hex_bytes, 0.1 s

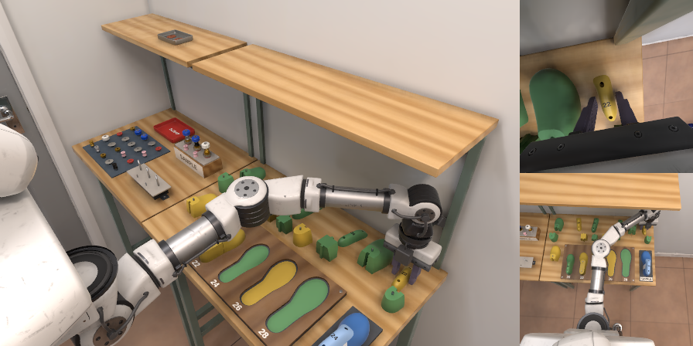R 305 748 581, 0 100 0, 70 0 -72, 33. Base. Camera 765, -3 59 81, 100 6 0

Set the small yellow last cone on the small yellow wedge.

80080180B800800800B77800800800
